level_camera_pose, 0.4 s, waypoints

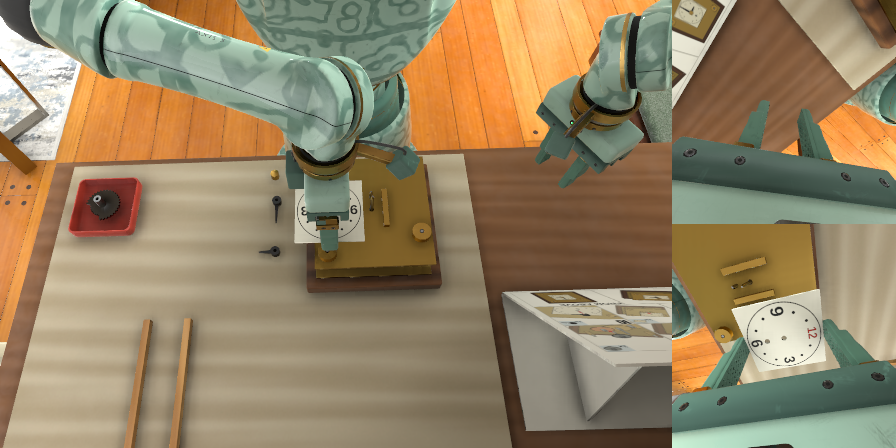R -24 554 293, -1 100 0, 3 0 -100, 89. L 293 574 364, -1 100 -1, -52 0 85, 36. Base. Camera 706, -2 90 44, 100 3 0
R494639323499600500503500400089 L573643341499600499448500585036 B500500500

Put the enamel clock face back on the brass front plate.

R508643332499600500503500400079
